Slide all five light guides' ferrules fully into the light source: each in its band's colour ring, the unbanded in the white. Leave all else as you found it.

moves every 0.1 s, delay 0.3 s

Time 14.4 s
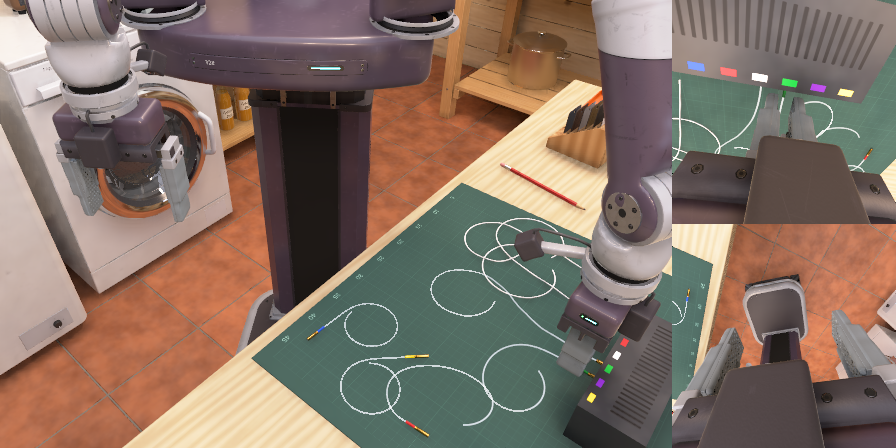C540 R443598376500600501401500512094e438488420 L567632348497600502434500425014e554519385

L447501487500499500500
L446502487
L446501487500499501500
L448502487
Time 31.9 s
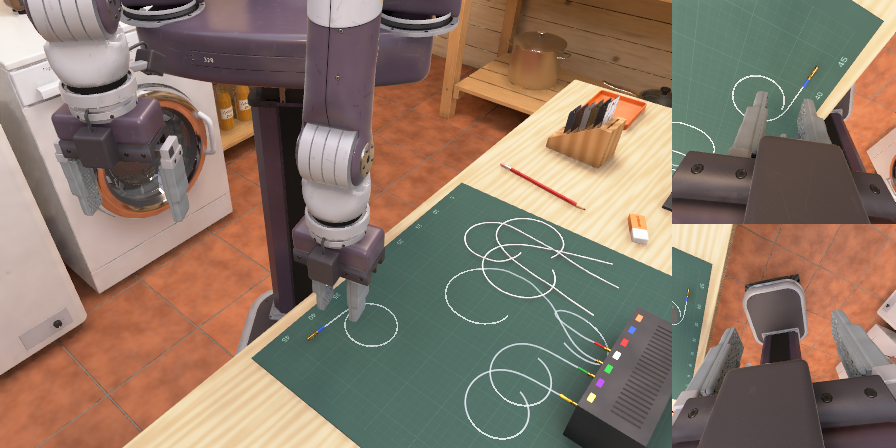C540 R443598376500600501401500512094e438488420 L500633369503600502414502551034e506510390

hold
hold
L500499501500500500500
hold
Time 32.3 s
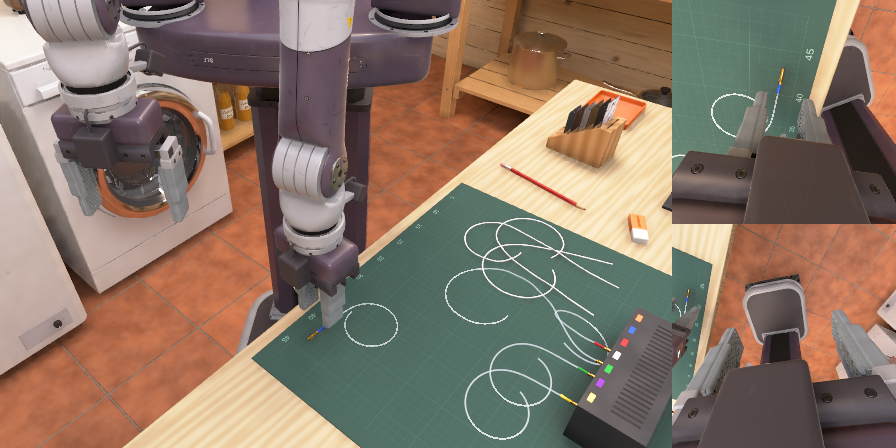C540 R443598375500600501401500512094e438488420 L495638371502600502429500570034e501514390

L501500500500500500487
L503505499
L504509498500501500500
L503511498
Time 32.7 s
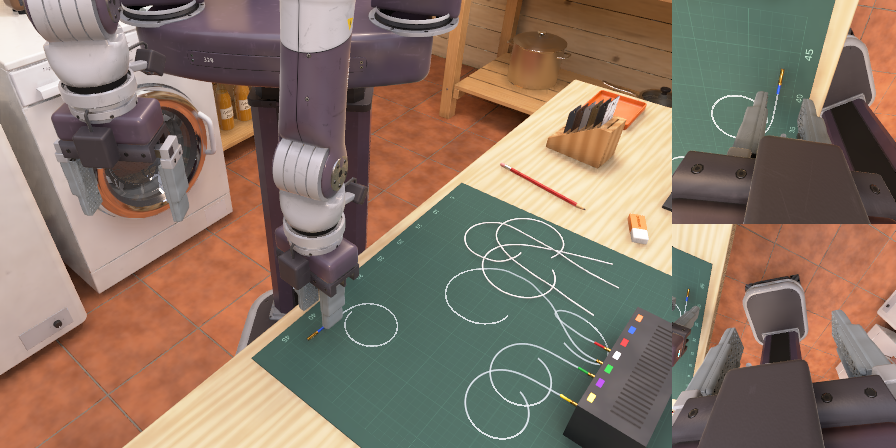C540 R443598376500600501401500512094e438488420 L495638371502600502429500571034e501514390

L502509499
L501506500
L500503501
hold
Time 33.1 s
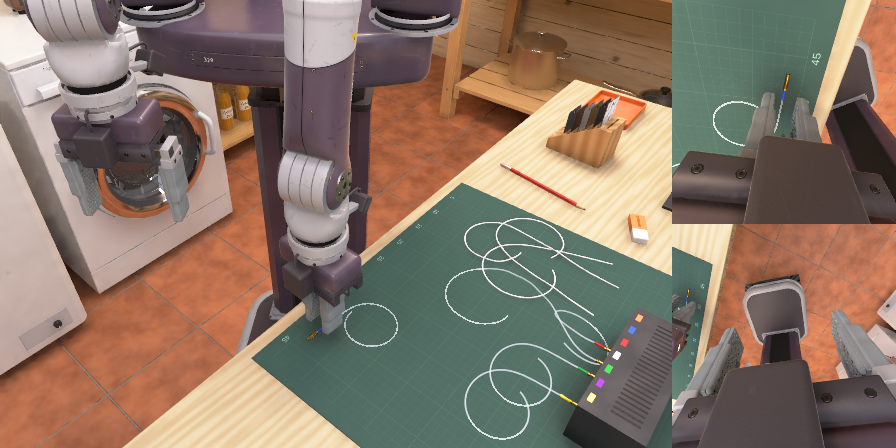C540 R443598376500600501401500512094e438488420 L496642370502600503430500571021e502517388

L500500501
hold
hold
hold
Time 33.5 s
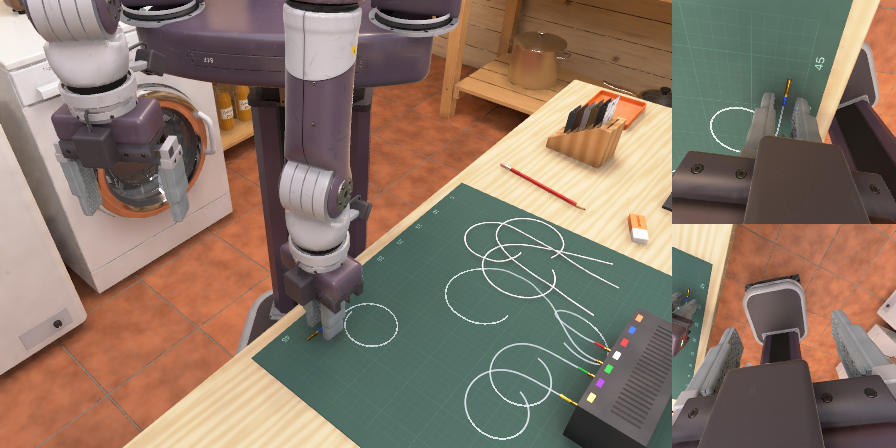C540 R443598376500600501401500512094e438488420 L496644370502600502430500571021e502519388

hold
L501499501
hold
L501500501
hold
hold
L501500501500500500479
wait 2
L501500500
L500497501
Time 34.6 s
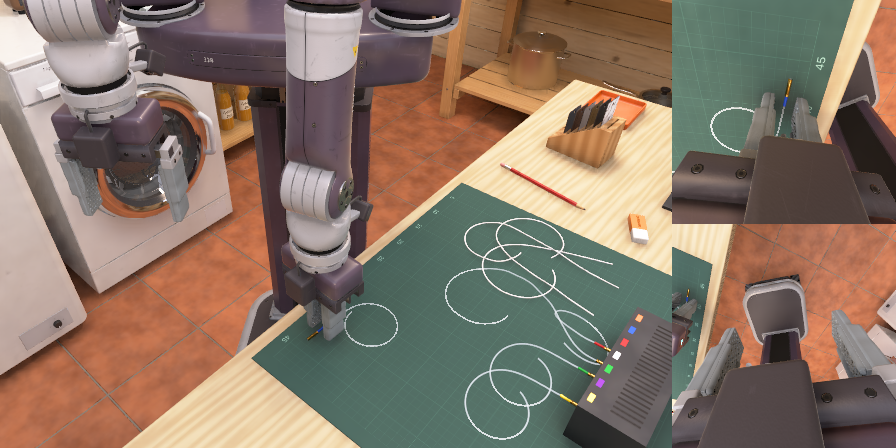C540 R443598376500600501401500512094e438488420 L496644370502600502430500571017e502519387

L500492501
L505487500500498500500
L514482500500495500500
L526483500500489500500
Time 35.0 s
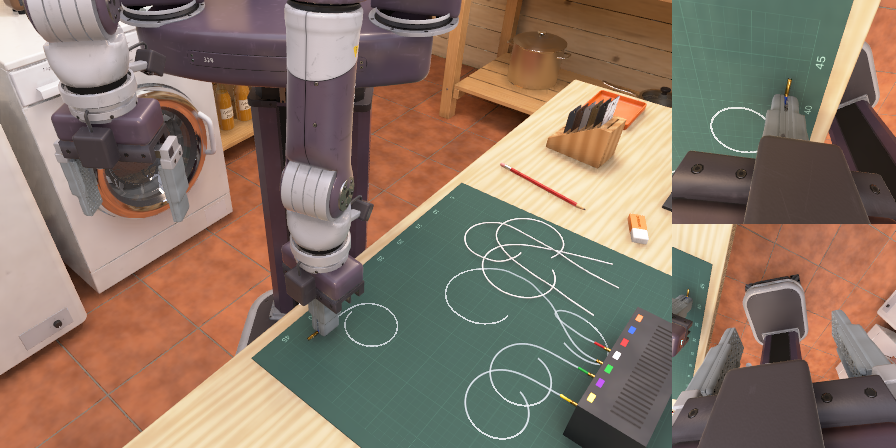C540 R443598375500600501401500512094e438488420 L496643370502600502430500571002e502519388

L537490498499482500500
L544495498499477500500
L546497498500475499500
L546497498500475499500
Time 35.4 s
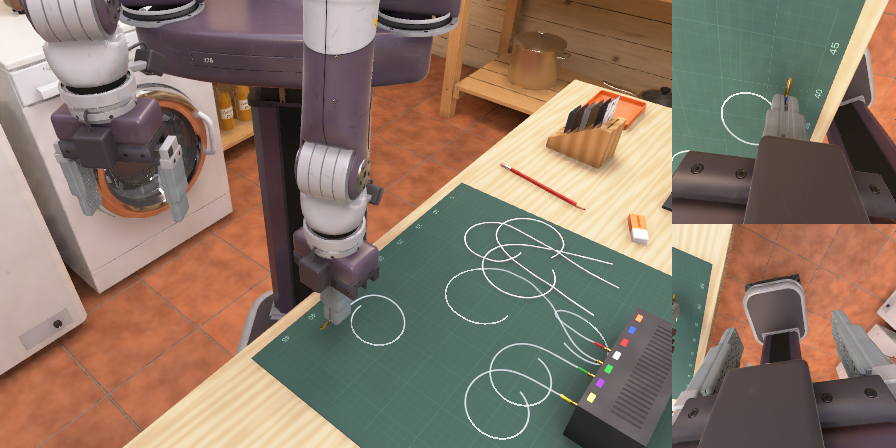C540 R443598376500600501401500512094e438488420 L500638370502600502426500567002e507513388

L546497499500475499500
L546497499500474500500
L546496498500474500500
L546496498500474499500
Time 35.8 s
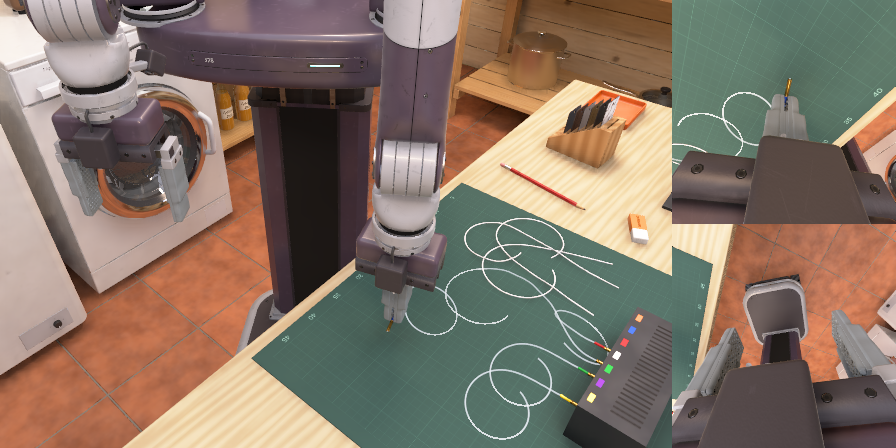C540 R443598375500600501401500512094e438488420 L519636369501600502408500539002e522511387

L546497498500474499500
L546497498500475499500
L545497499500475499500
L545497499500474499500
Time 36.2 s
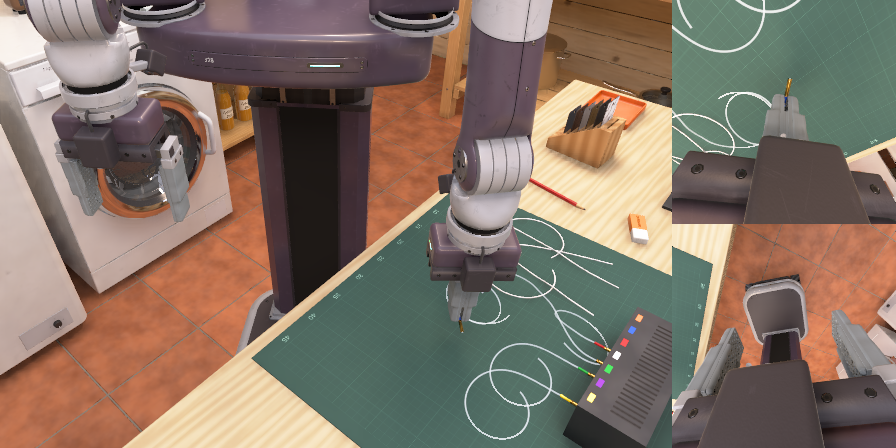C540 R443598376500600501401500512094e438488420 L541634368499600503400499496002e538510387

L545497499500474500500
L543497497500475500500
L538500496501475499500
L529502495501479499500
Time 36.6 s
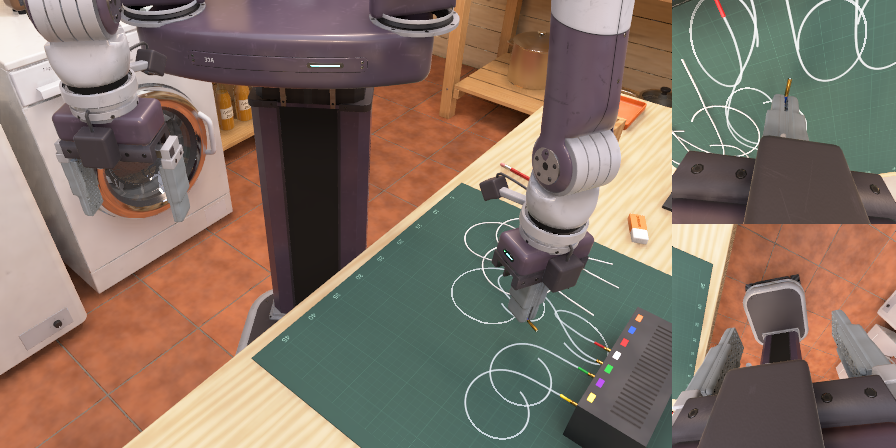C540 R443598376500600501401500512094e438488420 L560633367498600502409499459002e552511390

L517505495500486499500
L507504496499492499500
hold
L499499501
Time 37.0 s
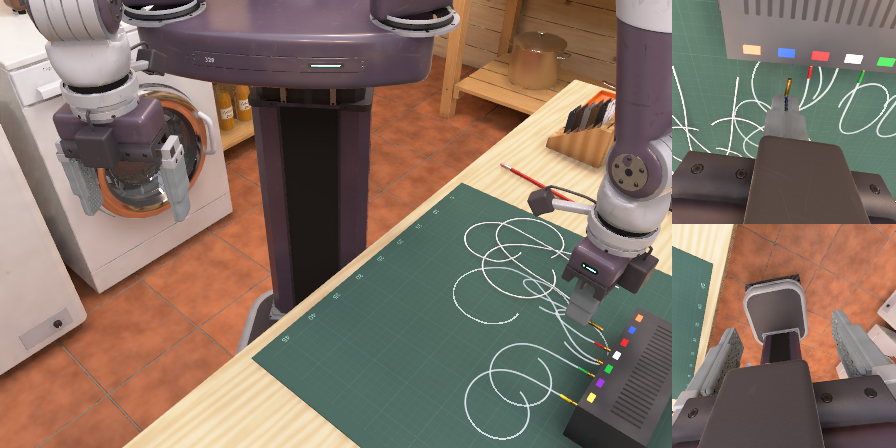C540 R443598376500600501401500512094e438488420 L577634365497600503429500430002e562514392

hold
hold
hold
hold
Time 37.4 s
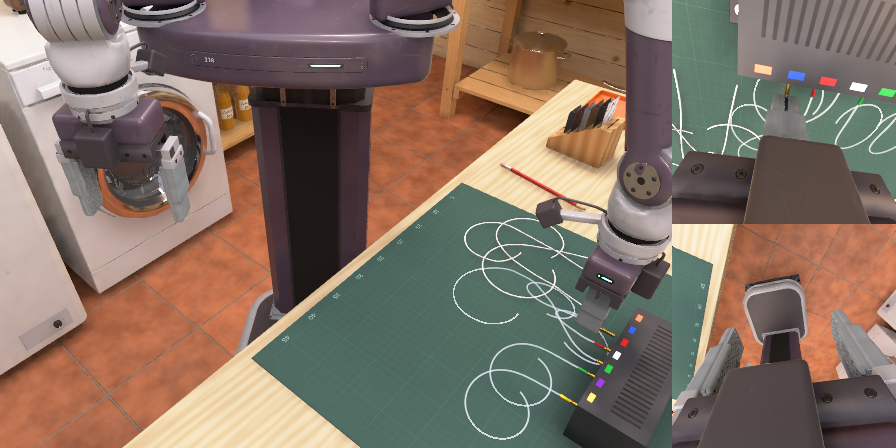C540 R443598375500600501401500512094e438488420 L579635364498600502434500425002e563516392

L499499500
L498498500
hold
L499499501
hold
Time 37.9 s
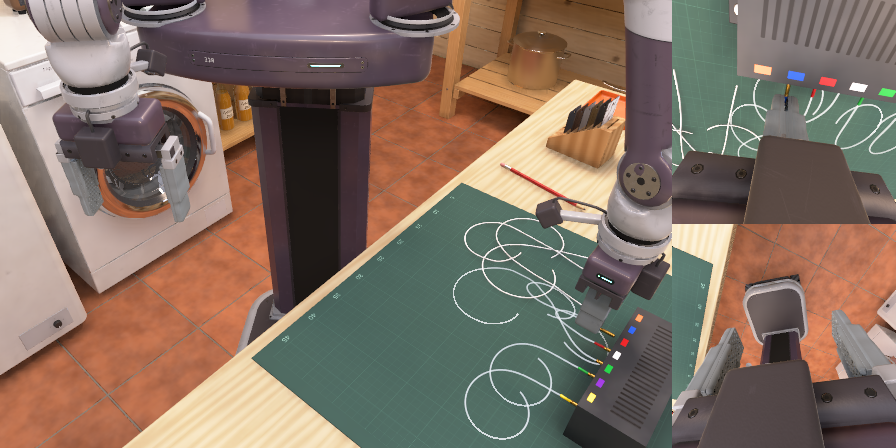C540 R443598375500600501401500512094e438488420 L579635364498600502434500425002e563516391

hold
L501499499
L502499498
L503499497
L503499497
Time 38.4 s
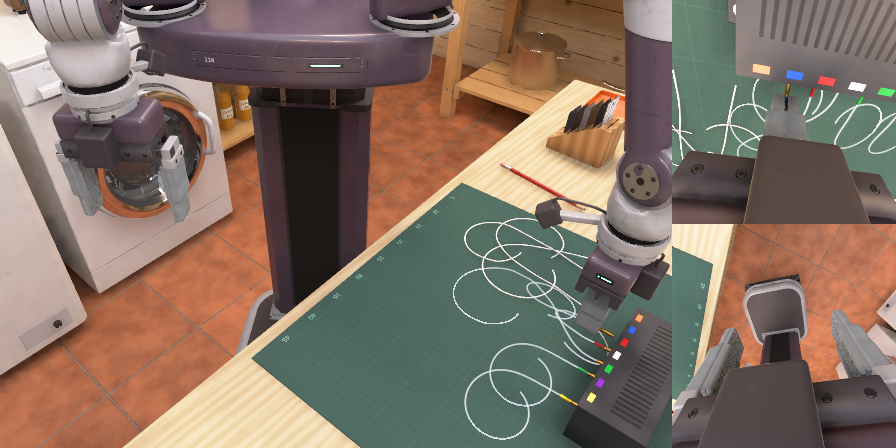C540 R443598375500600501401500512094e438488420 L578635364498600502434500425002e563516391

L502499498500500500500
hold
hold
hold
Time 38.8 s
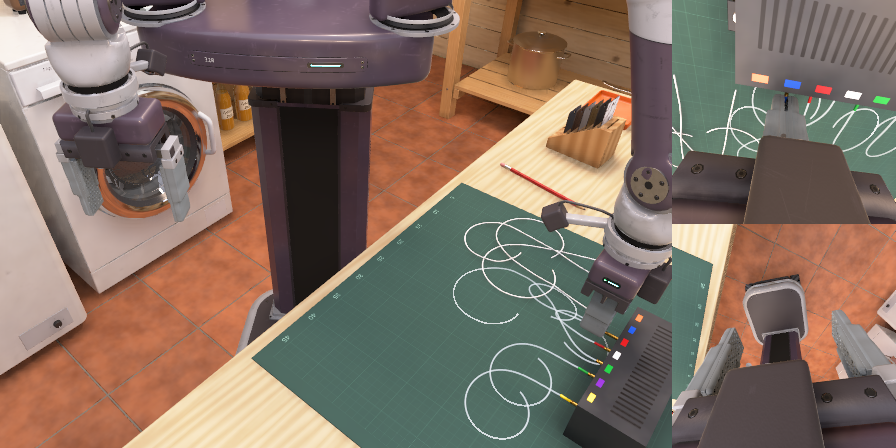C540 R443598376500600501401500512094e438488420 L580635362497600503434500425002e563517391

L502498498
L505498496
L506499495
L506499494
L505499495
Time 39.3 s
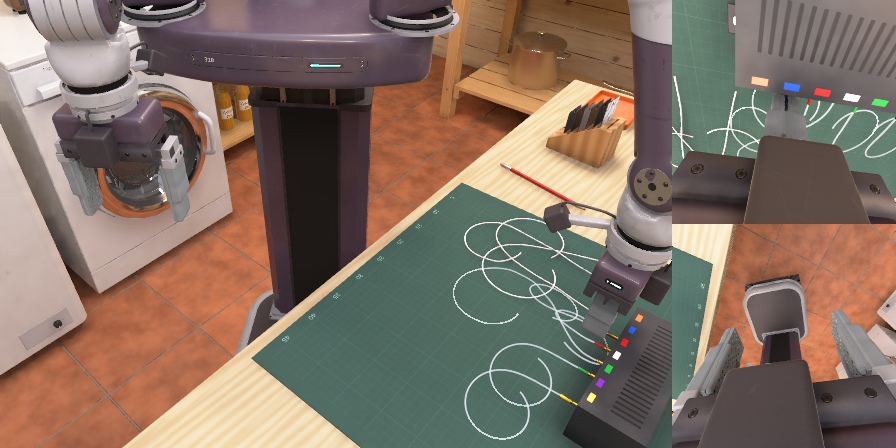C540 R443598376500600501401500512094e438488420 L580635362497600503434500425002e564518391

hold
hold
L501499498
L500499500499500499512
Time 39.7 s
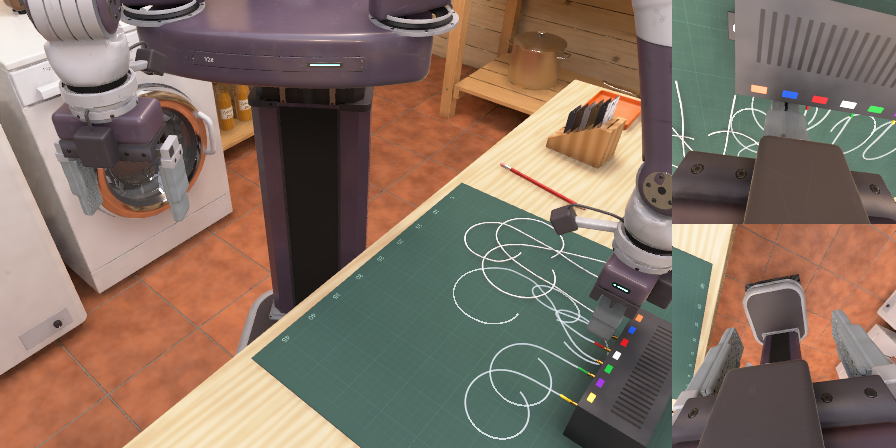C540 R443598376500600501401500512094e438488420 L581635361497600504434500425002e564519391

hold
hold
L499498502
L498497503
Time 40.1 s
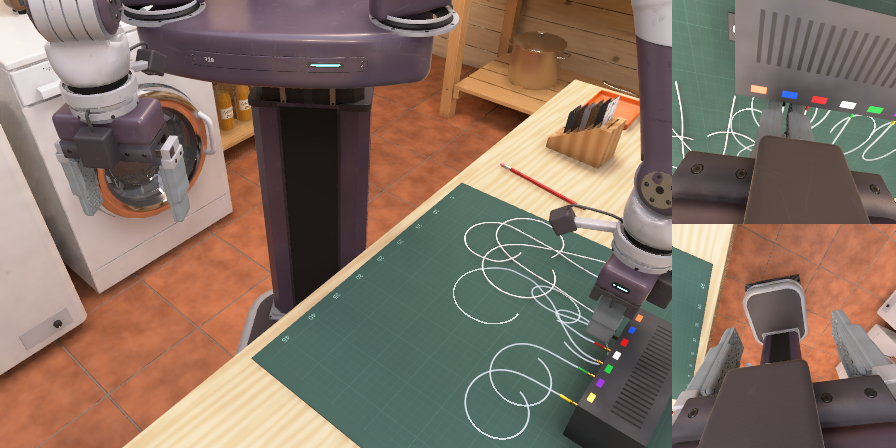C540 R443598375500600501401500512094e438488420 L581635361497600503434500425014e564518391

L497492503
L493485503
L480476501499500499500
L466471498499500499540
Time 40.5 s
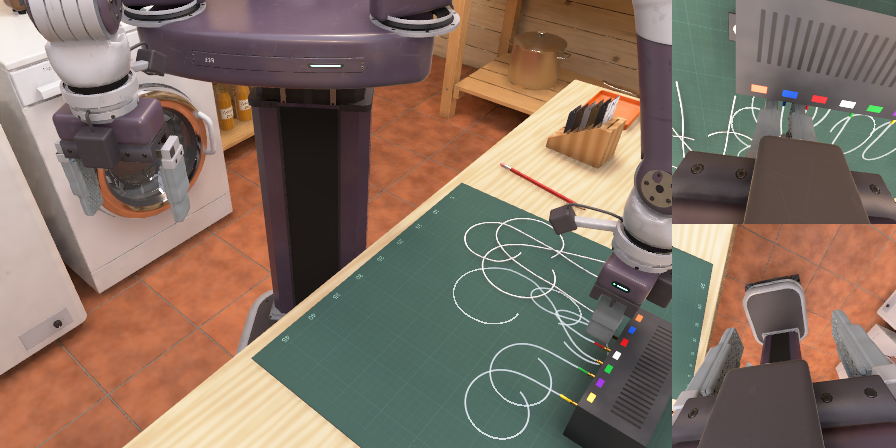C540 R443598376500600501401500512094e438488420 L581635361497600503434500425014e564518391

L459470495499500499540
L458473495499500499540
L468481496499500500540
L480488497499500500500
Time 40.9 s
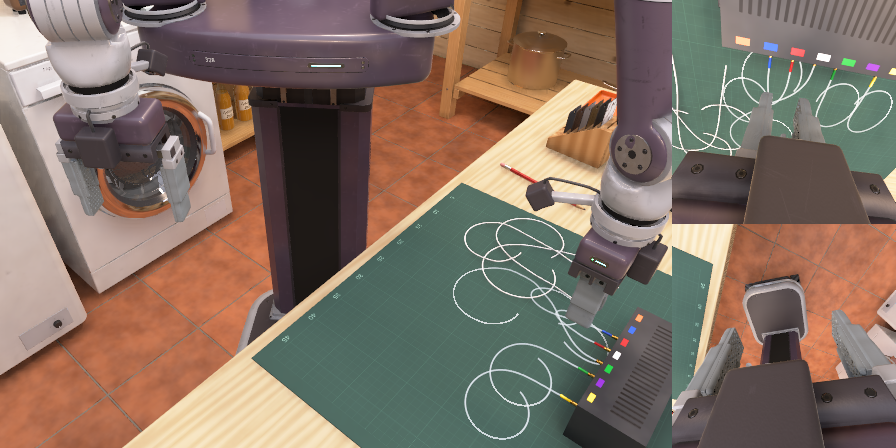C540 R443598376500600501401500512094e438488420 L574626361499600502434500425025e558509392

L491494499
hold
hold
hold
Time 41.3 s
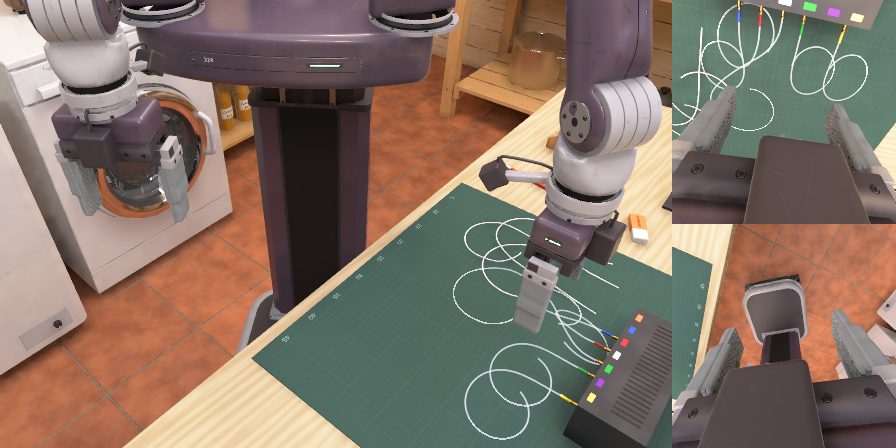C540 R443598376500600501401500512094e438488420 L560617359501600500434500425094e548501394

hold
hold
hold
hold
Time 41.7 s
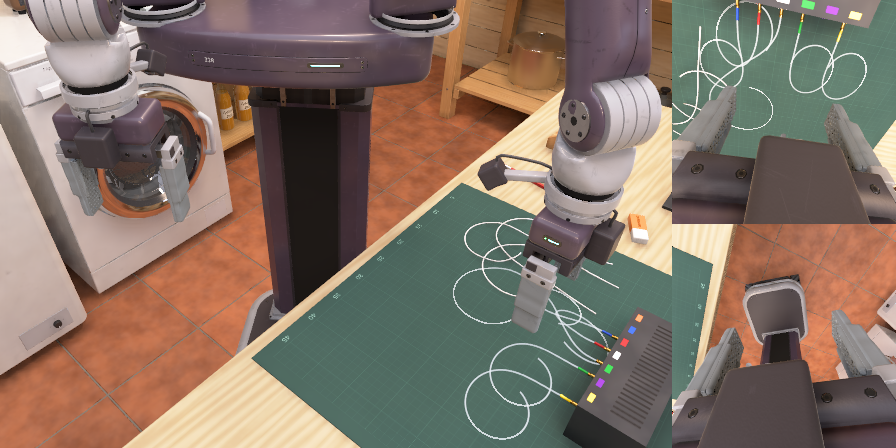C540 R443598376500600501401500512094e438488420 L560617359500600500434500425094e547501394

hold
hold
hold
hold
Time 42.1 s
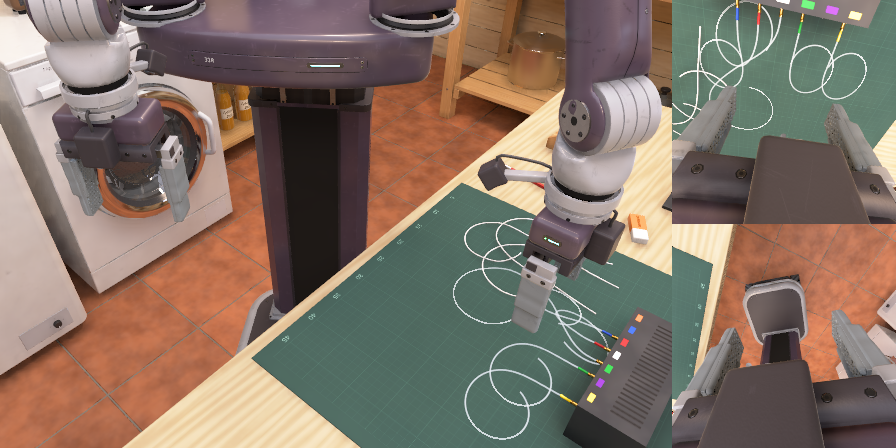C540 R443598376500600501401500512094e438488420 L560617359500600500434500425094e547501394

hold
